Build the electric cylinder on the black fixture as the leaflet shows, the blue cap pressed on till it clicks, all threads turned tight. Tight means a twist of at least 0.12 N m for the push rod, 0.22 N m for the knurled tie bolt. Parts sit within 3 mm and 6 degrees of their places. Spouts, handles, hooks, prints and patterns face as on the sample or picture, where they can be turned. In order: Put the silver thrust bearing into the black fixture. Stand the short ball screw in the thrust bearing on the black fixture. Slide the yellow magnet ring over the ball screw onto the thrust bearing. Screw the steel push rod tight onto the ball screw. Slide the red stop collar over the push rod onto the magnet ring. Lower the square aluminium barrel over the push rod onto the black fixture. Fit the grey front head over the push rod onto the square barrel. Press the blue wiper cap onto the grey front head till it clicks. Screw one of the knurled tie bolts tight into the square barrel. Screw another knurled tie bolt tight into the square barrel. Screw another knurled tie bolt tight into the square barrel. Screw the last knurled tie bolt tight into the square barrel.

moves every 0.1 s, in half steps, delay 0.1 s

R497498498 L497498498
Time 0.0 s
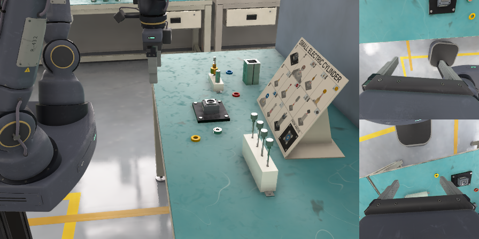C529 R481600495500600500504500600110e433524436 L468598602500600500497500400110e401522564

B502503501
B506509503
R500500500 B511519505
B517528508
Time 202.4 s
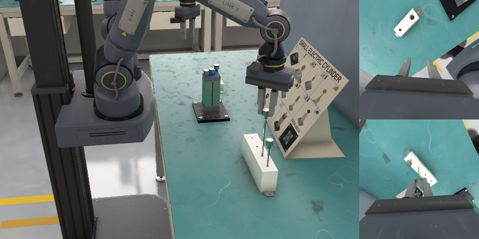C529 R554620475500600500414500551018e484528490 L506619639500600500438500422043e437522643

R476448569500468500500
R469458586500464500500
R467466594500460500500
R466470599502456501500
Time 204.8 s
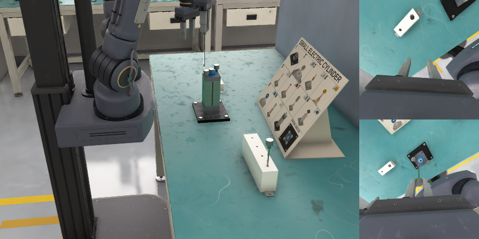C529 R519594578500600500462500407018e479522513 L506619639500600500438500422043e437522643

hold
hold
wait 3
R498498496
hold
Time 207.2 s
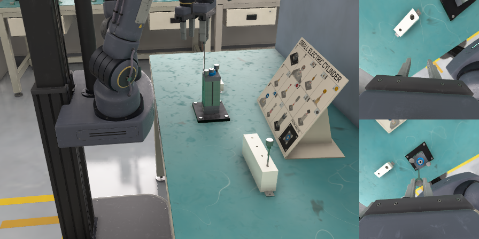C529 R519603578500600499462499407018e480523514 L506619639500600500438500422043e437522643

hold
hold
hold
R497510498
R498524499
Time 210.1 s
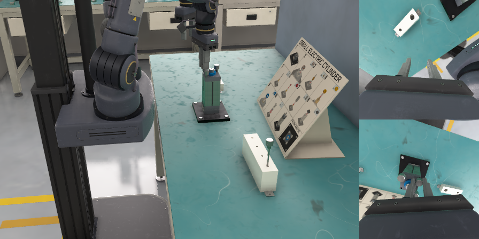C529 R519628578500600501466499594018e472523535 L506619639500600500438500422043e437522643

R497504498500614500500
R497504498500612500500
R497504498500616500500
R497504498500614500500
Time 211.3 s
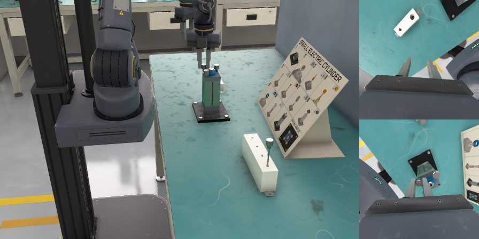C529 R519628578501600500597499475018e453530558 L505619639500600500438500422043e437522643

R500498497500500500500
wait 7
R500498497500500500510
R500498497500500500504
hold
R500496497500492500500
R498490499500478500509
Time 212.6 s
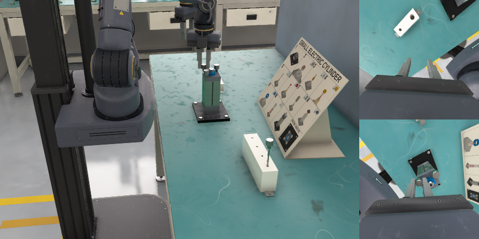C529 R519628578501600500597499474018e454530558 L506619639500600500438500422043e437522643

R497490498500450503500
R497494498499416502500
R498498499500396500500
R498498499500392500500
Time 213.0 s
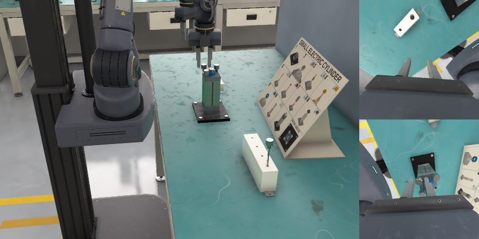C529 R519627578500600500600500501027e457527553 L506619639500600500438500422043e437522643

R500498497500392500500
R498498499500388500500
R497498498500392500500
R497498498500392500500e525494469
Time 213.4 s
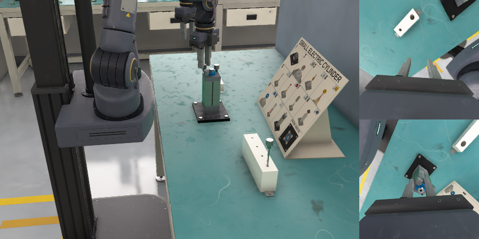C529 R519627578500600500560500580027e464524544 L506619639500600500438500422043e437522643

R498500499500392500500
R498500499500390500500
R500498497500390500500
R498498496500392500500
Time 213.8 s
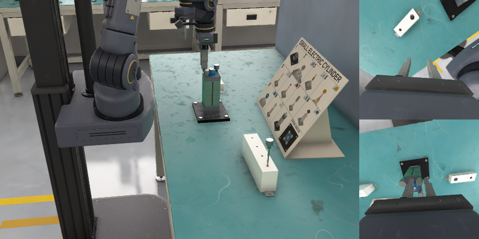C529 R519627578500600500483500599027e470523537 L506619639500600500438500422043e437522643

R497498498500390500500
R498500499500392500500
R498500499500392500500e521504481
R498498499500390500500
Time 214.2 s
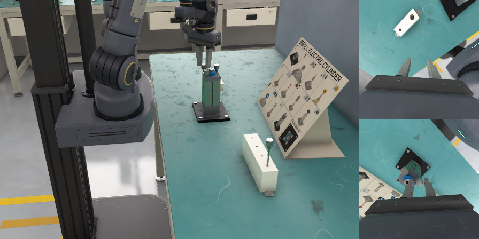C529 R519627578500600500417500556027e476523530 L506619639500600500438500422043e437522643

R497498498500390500500
R500498497500392500500
R498500499500390500500
R498500499500390500500
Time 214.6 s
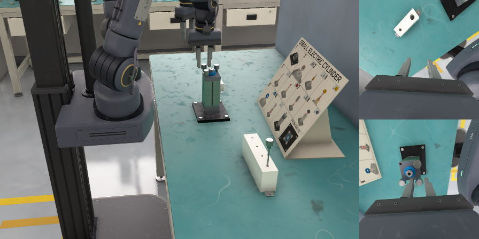C529 R519627578500600500401500489027e481524525 L506619639500600500438500422043e437523643

R497498498500390500500
R497498498500390500500
R498500499500392500500e518506486
R498500499500390500500
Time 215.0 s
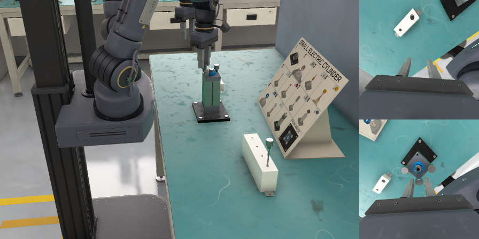C529 R519627578500600500449500414027e486526520 L506619639500600500438500422043e437523643

R498498499500392500500
R498498499500390500500
R498500499500392500500
R500500497500390500484
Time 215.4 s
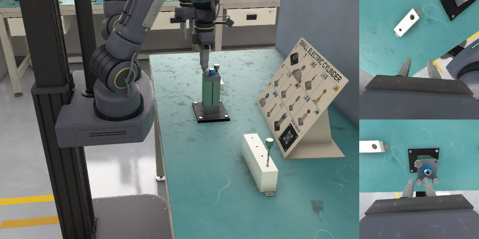C529 R519627578500600500518500402027e491528517 L506619639500600500438500422043e437523643

R498500496500416500500
R497498498500462500500
R497498500500488500500
hold
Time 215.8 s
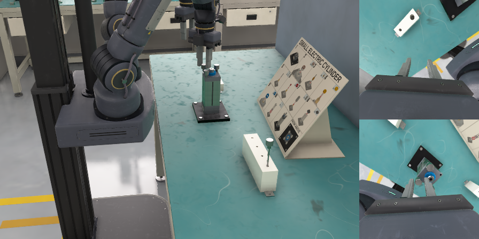C529 R519627578500600499576500435023e494530514 L506619639500600500438500422043e437523643

hold
hold
R498500499501502498492
hold
hold
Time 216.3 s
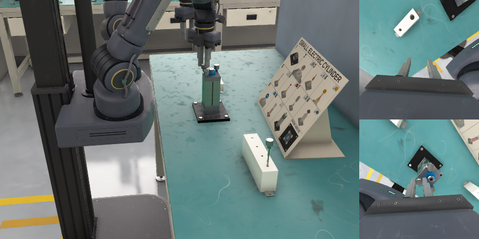C529 R519627578500600500576500435018e494530514 L506619639500600500438500422043e437522643

R498500499500546500500
R498500499500592500500
R498500499501612498500e472484522
R500500497501610498500
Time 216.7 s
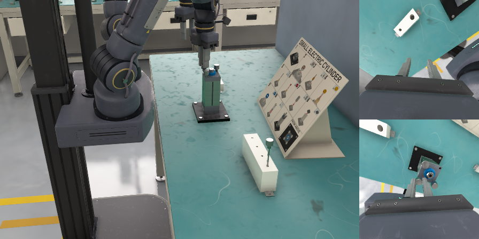C529 R519627578500600500542500409018e493529515 L506619639500600500438500422043e437522643

R500500497500612500500
R500500497500612500500
R500500497501612498500
R500500497501614498500
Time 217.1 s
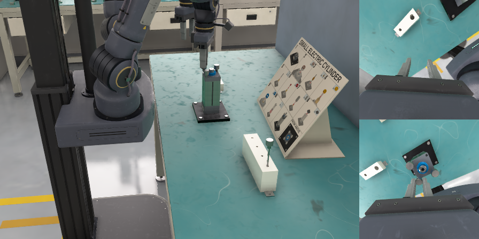C529 R519627578500600500472500404018e487526519 L506619639500600500438500422043e437522643

R500500497500612500500
R500500497500612500500e471492526
R500500497498614499500
R501500496498610499500
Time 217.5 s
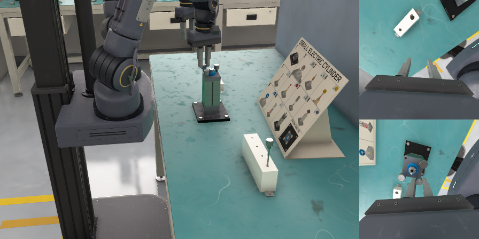C529 R519627578500600500406500467018e482525524 L506619639500600500438500422043e437523643

R499500494500612500500
R499500494500612500500
R498500496498612499500
R498500496498614499500
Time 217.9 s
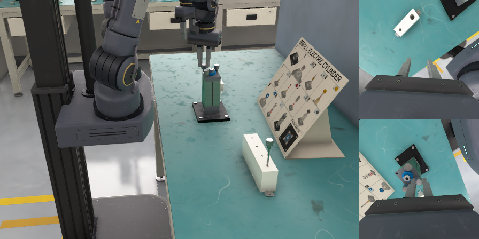C529 R519627578500600500412500547018e477523529 L506619639500600500438500422043e437523643

R498500496500612500500e470498532
R498500496500610500500
R498500496500612500500
R498500496500612500500
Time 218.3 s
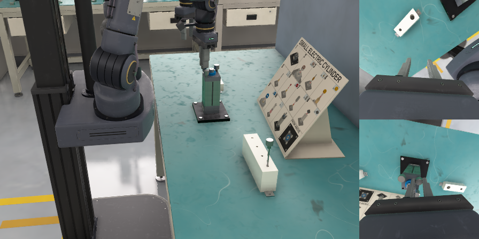C529 R519627578500600500476500597018e471523535 L506619639500600500438500422043e437523643

R498500496500610500500
R497500498500612500500
R497500498500610500500
R497500498500610500500e466512544
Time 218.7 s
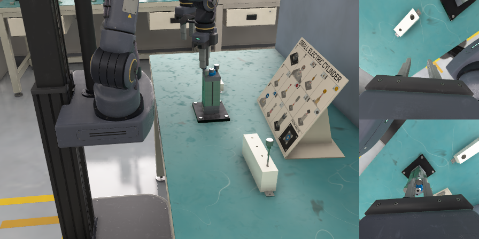C529 R519627578500600500556500583018e465524542 L506619639500600500438500422043e437523643

R497500498500610500500
R497500498500614500500
R497500498500612500500
R498500499500604500510
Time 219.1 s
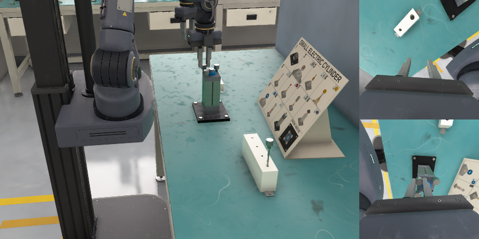C529 R519627578500600500597500525018e458527551 L506619639500600500438500422043e437522643

R498500499500566500500
R498500499500520500500
R498498499500458500500
R500498497500412500500
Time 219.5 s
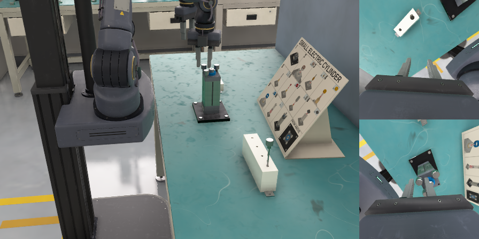C529 R519627578500600500598500480028e454529557 L506619639500600500438500422043e437522643

R500498497501392498500
R498498496500388500500e526484460
R497498498500386500500
R498498499500388500500
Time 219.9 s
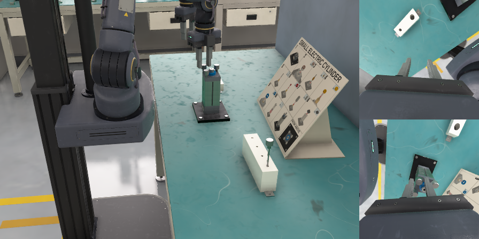C529 R519627578500600500583500556028e460526548 L506619639500600500438500422043e437523643

R500498497500390500500
R500498497500390500500
R497498498500388500500
R497498498500390500500
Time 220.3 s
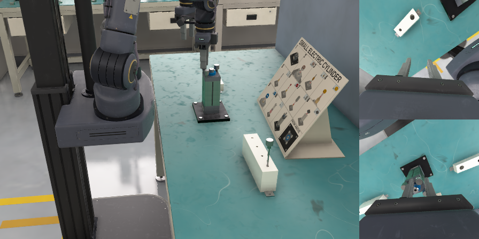C529 R519627578500600500515500599028e467524540 L506619639500600500438500422043e437523643

R497498498500388500500e526498474
R498498499500388500500
R498500499500388500500
R500500497500388500500
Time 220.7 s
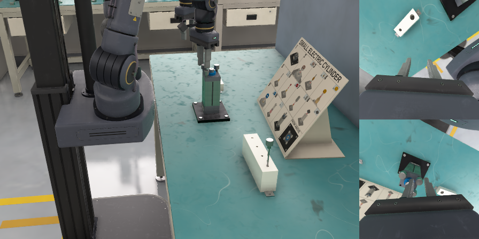C529 R519627578500600500436500577028e473523533 L506619639500600500438500422043e437522643

R500498497500390500500
R498498499500390500500
R497500498500390500500
R497500498500388500500e520506482
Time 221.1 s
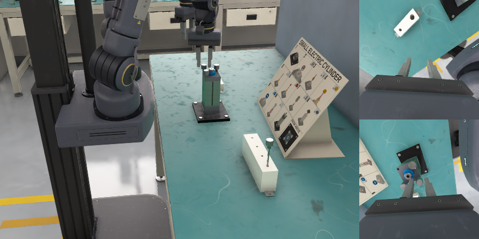C529 R519627578500600500400500505028e479524527 L506619639500600500438500422043e437522643

R498498499500390500500
R498498499500390500500
R498498499500390500500
R498498499500386500500
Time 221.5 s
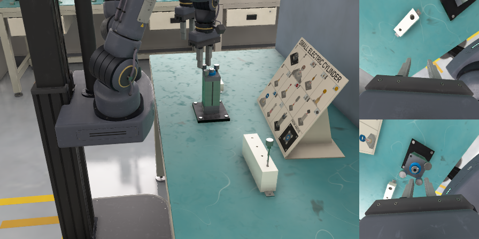C529 R519627578500600500429500430028e484525523 L506619639500600500438500422043e437522643

R498500499500390500500
R497500498500390500500
R497500498500388500500
R498498499500390500500e519510484
